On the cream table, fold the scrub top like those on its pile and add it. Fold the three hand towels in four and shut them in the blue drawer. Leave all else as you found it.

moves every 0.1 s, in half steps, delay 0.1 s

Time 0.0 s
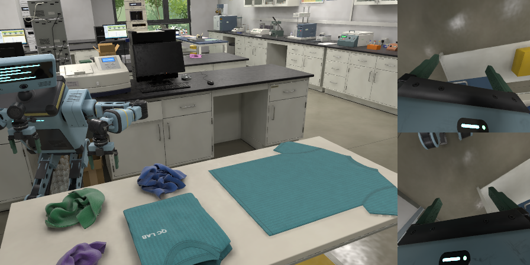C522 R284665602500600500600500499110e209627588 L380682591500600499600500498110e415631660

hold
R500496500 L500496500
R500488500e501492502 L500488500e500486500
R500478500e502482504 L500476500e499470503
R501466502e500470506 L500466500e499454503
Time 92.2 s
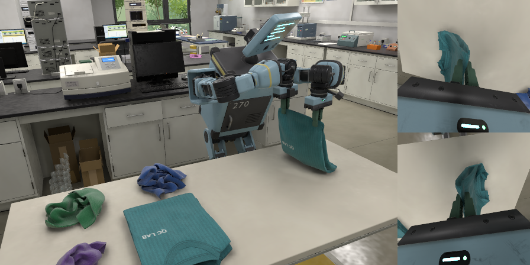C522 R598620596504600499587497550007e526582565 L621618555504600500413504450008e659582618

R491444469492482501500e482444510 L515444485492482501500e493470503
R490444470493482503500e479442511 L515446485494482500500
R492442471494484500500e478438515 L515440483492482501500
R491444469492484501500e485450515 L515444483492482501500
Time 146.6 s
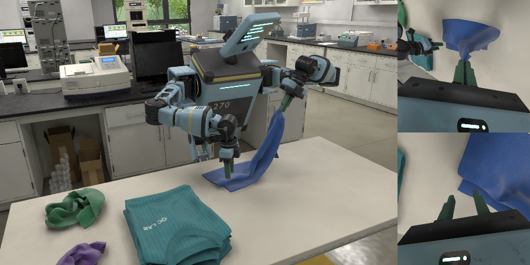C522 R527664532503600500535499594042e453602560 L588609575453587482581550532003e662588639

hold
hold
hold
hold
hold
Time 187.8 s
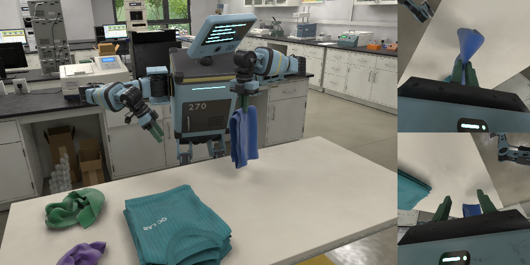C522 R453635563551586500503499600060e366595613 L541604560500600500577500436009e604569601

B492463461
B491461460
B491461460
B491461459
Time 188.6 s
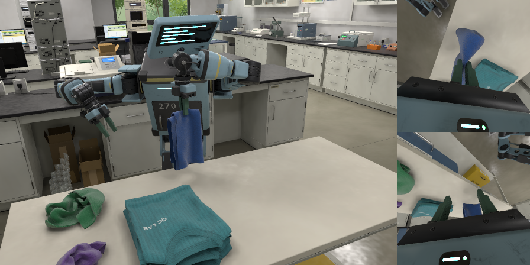C522 R394635583549586488526499596060e322595652 L479604559500600500559500419009e549569583

B493466464
B493468466
L502498499500500500497 B493469468
B494471471
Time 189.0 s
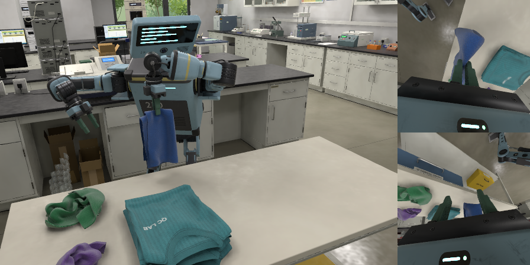C522 R369635596548586482537499593060e305595673 L451604563500600500549500413008e523569579

B495474473
B495477476
B495480478
B496483481
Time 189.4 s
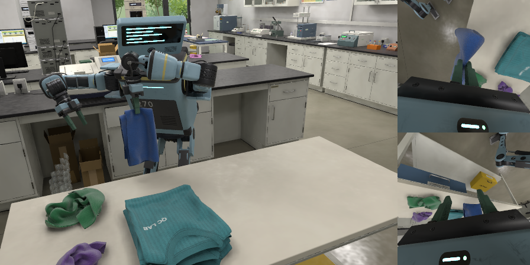C522 R351635608546586478544499590060e293595690 L430604568500600500543500409008e503569579

B497486485
B498489489
B499492492
hold
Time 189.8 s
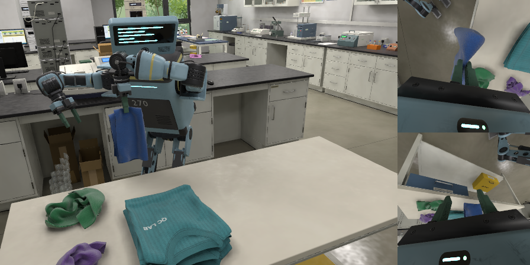C522 R341635616545586476549499587060e288595700 L418604572500600500538500408008e492569579

L500500500
hold
hold
hold
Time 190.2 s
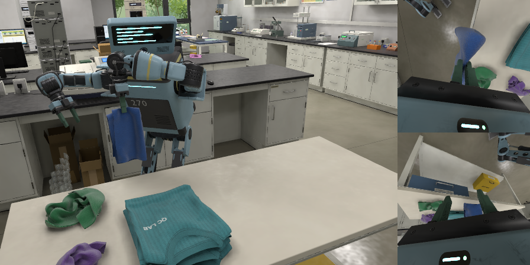C522 R340635617545586476549499587060e287595702 L417604573500600500538500407008e491569579

hold
R522518486494496511496
R547538472488492524500
R558546467486492530500
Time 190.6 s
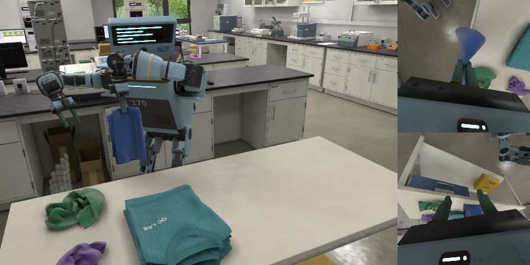C522 R342636616542587475548502587057e287595700 L416604573500600500538500407008e490569579

R555542466486492530500
R556542468486492530500
R556542468484492530500
R556542468484492528500e526510407
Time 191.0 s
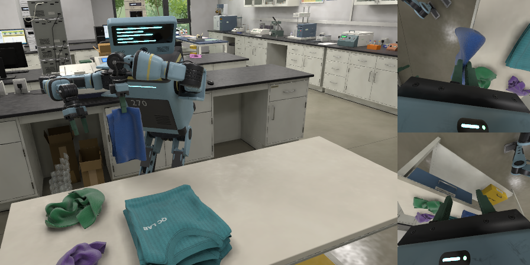C522 R354646608524592468540521589056e288598683 L417604573500600500538500407008e490569579

R555542466485492528500e532510405
R553540467486492530500
R553540467486492530500
R555540466484492528500
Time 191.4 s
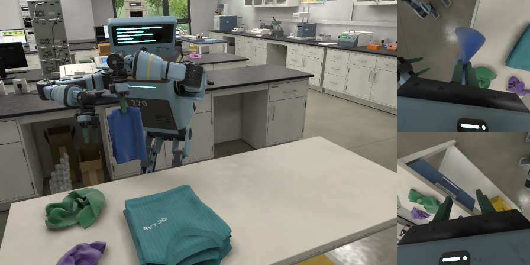C522 R366655601506591459528538588056e295600662 L417604573500600500538500407008e490569579

R552540468483492527500
R531548470480496519500
R508556473474498511500
R496558474472500505500e510546502
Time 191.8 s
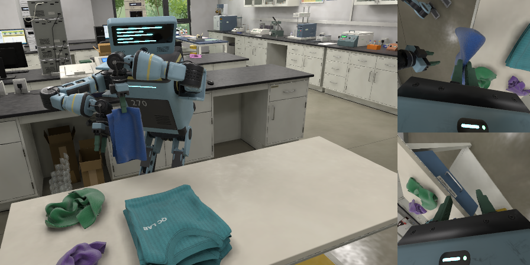C522 R376664594491585448514553584056e307607645 L417604573500600500538500407008e490569579

R496560474471500503500e509546505
R496560474469500504500e511552506
R496560474469500504500
R494558474471502503500
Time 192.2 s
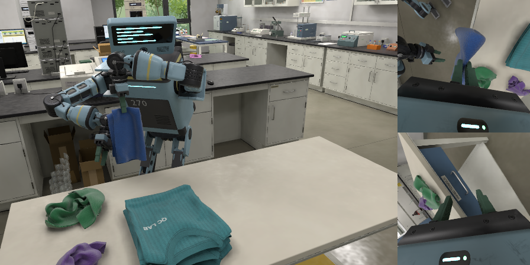C522 R376677588488571431512570570056e309618645 L417604573500600500538500407008e490569579

R495558476472502505500
R495560476470500506500
R495554478472500505500e523546508
R496532486484500502500e516524502
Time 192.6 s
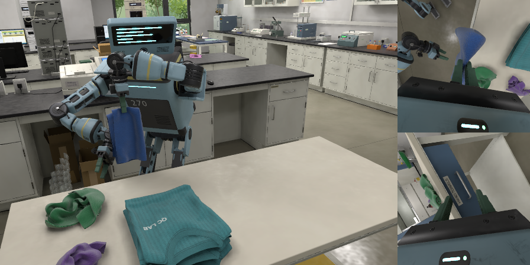C522 R375690582486554417509584553056e314631647 L417604573500600500538500407008e490569579

R498512494
hold
hold
hold
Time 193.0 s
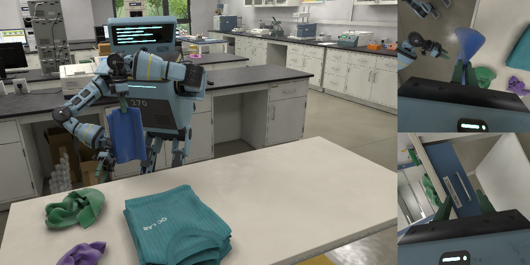C522 R375694581485547413508588546056e316634647 L417604573500600500538500407008e491569579

hold
hold
hold
hold
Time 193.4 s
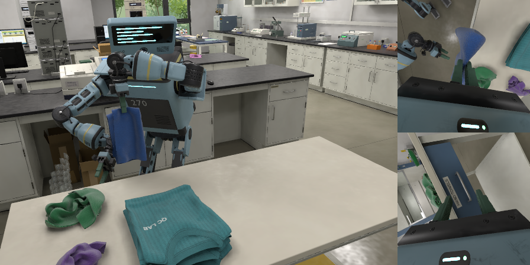C522 R375694581485547413508588547056e316634647 L417604573500600500538500407008e491569579

hold
hold
hold
hold
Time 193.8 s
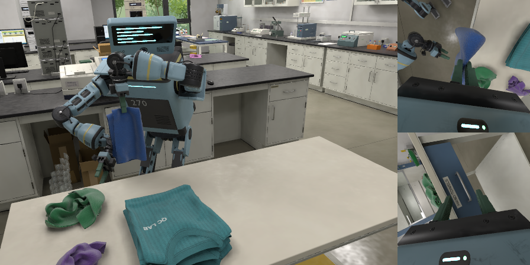C522 R374694581485547413508588547056e316634647 L417604573500600500538500407008e491569579

hold
hold
hold
hold
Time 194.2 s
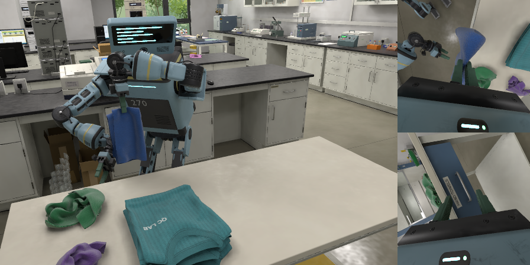C522 R374694581485547413508588547056e316634647 L417604573500600500538500407008e491569579

R500514474494496500494
R502530447487494501500
R504536436484492502500
R504534436484492502500e532518483
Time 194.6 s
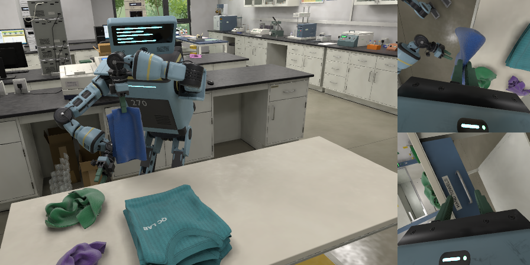C522 R375698573487542410506591541050e318635646 L417604573500600500538500407008e491569579

R502534436486492502500e535516481
R502532441487492501500e535518485
R501520465492496501500
R502506488
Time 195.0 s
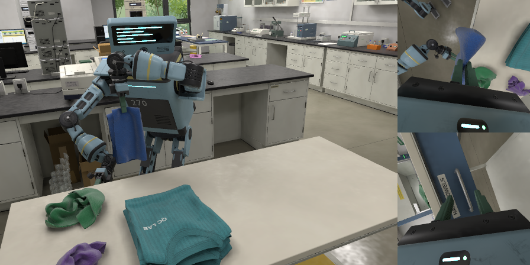C522 R375705560492532405502595532050e325640643 L417604573500600500538500407008e491569579

hold
R500500500
hold
hold
R501502497500500500492
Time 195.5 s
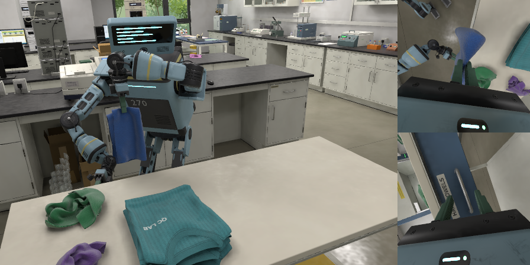C522 R375705560492531405502595531050e327640642 L417604573500600500538500407008e491569579

R500506485
R500510470499500498492
R500512463500500500492
R498512464
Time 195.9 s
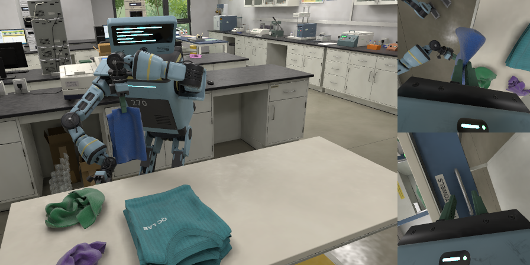C522 R375707556492531405503595531037e329641641 L417604573500600500538500407008e491569579

R498510464
R499510466
R501506480
R500502494
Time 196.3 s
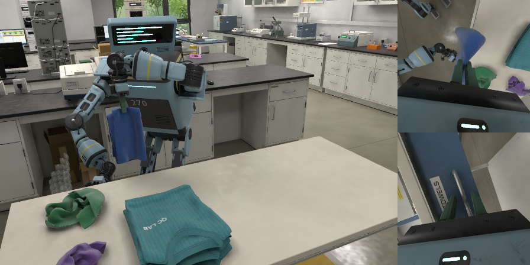C522 R375709548492531405502595531034e334643639 L417604573500600500538500407008e491569579

Re500494496
R500500500
hold
hold
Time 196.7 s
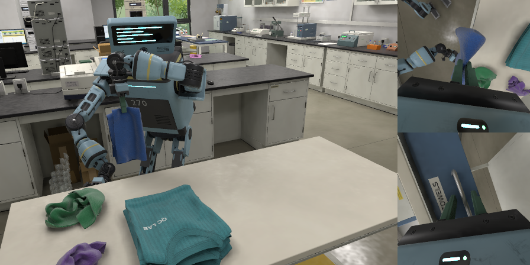C522 R375709548492531405502595531034e334642638 L417604573500600500538500407008e491569579

hold
R500500500500500500466
hold
hold
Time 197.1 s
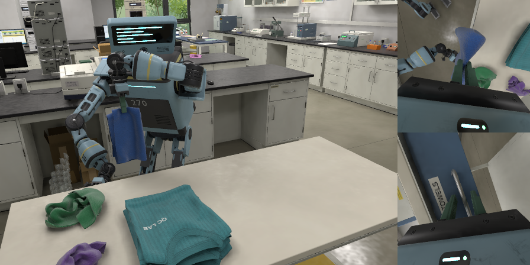C522 R375709548492531405502595531026e334642638 L417604573500600500538500407008e491569579

hold
R500500500501500497500
hold
hold
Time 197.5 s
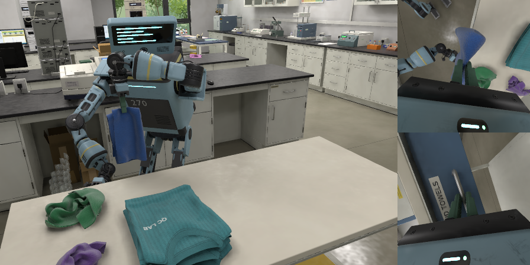C522 R375709548492530405500595530012e335642638 L417604573500600500538500407008e491569579

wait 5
R498500510
R492500518
R491500525
R490500528
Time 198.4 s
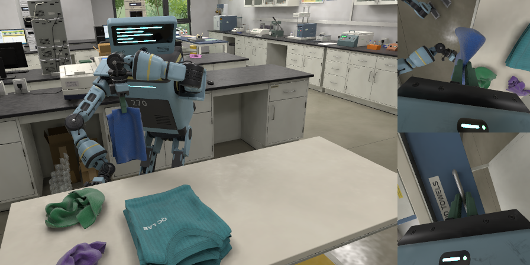C522 R374709549492530405500595530012e333642639 L417604572500600500538500407008e491569579

R486500538
R482500551
R479500559e461494525
R480500560e462494524
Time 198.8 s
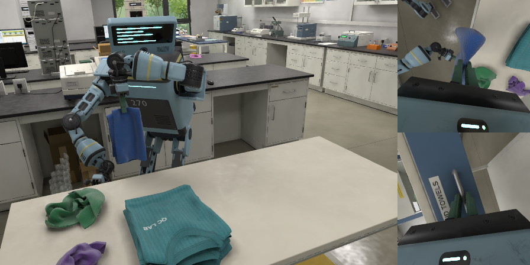C522 R372709555492530405500595530012e328642643 L417604572500600500538500407008e491569579

R483500557e464496528
R484500556e467498529
R483500559e467498531
R483500559e470498532
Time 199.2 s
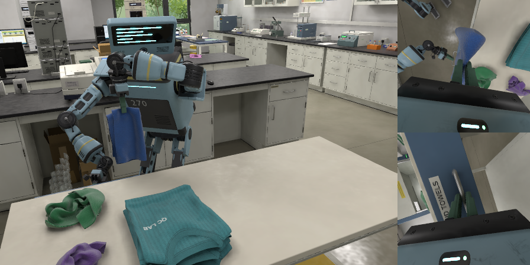C522 R366709569492530405500595530012e320641649 L416604572500600500538500407008e490569579

R484500561e472498531
R486500560e473498533
R486500560e473498533
R486500560e475498534
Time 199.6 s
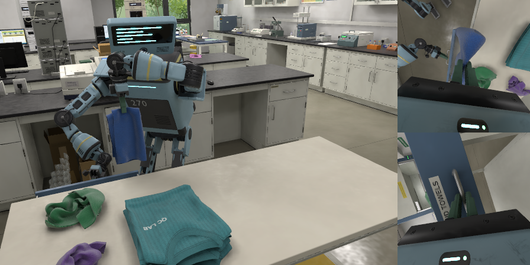C522 R361709580492530405500595530012e313640656 L416604572500600500538500407008e490569579

R487500562e475498534
R488500561e478498535
R488500561e480498534
R489500563e478502546
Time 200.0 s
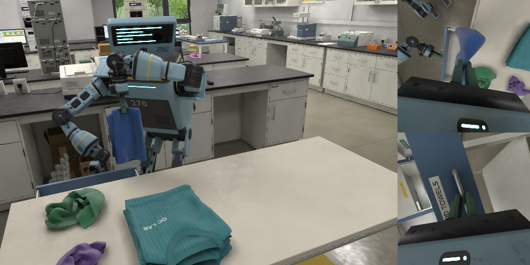C522 R357709592492530405500595530012e308639663 L416604572500600500538500407008e490569579

R490500565e478506557
R492500560
R502500540
hold
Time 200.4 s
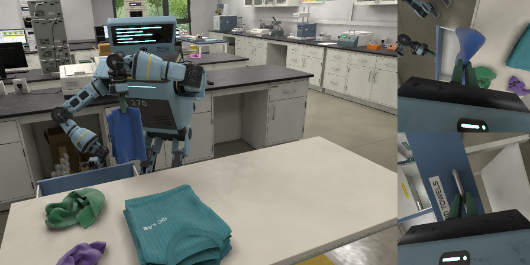C522 R352709604492530405500595530012e303639673 L416604572500600500538500407008e491569579

R515500509
hold
hold
hold
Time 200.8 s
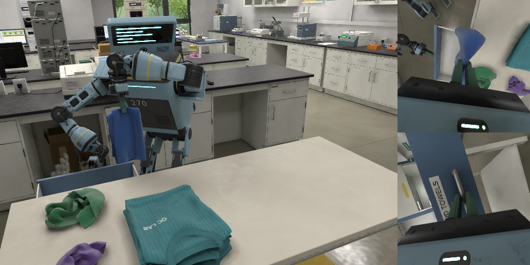C522 R351709605492530405500595531012e303638674 L416604572500600500538500407008e491569579

hold
hold
R514500507501500493500
hold
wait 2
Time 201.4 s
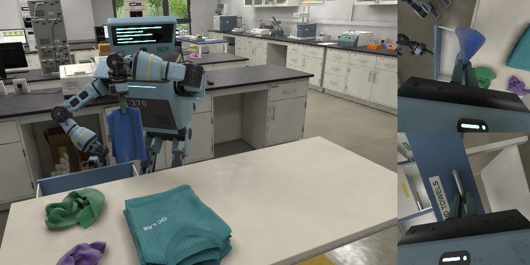C522 R351709605492530405500595530012e303638674 L416604572500600500538500407008e491569579

R506500519
R498500531
R491500541
R487500538e487496536
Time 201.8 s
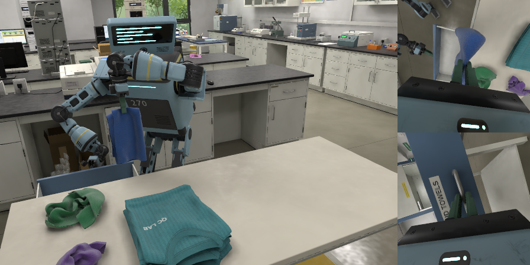C522 R350709608492530405500595530012e302638676 L416604572500600500538500407008e491569579

R485500537e485496543
R484500530e489494535
R489500520
hold
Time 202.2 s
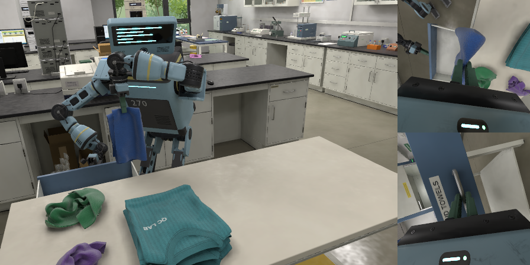C522 R347709615492530405500595530012e300638683 L417604573500600500538500407008e491569579

R496500502
hold
R496500502502502495500
R493500509
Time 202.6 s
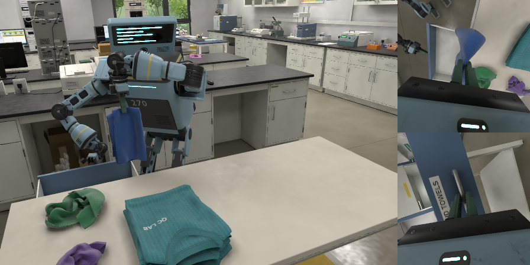C522 R347709616492530405500595530012e299637684 L417604573500600500538500407008e491569579

R489500520
R485500526
R485500526
R485500526
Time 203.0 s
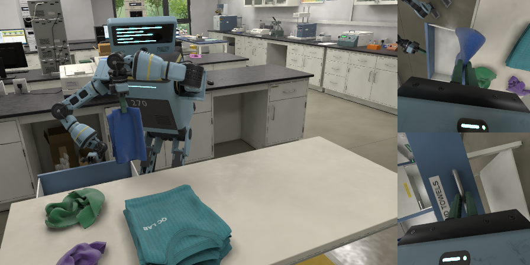C522 R346709619492530405500595530012e299637686 L417604573500600500538500407008e491569579

R485500526
R488500518
hold
hold
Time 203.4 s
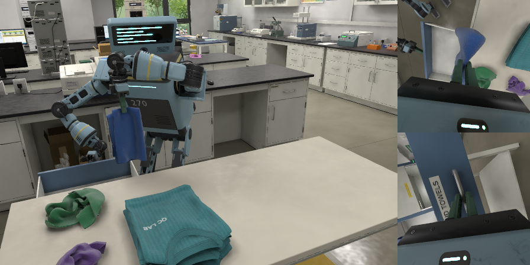C522 R344709624493530405500595530012e298635689 L417604573500600500538500407008e491569579

hold
R490500513
R486500523
R484500528e491490532
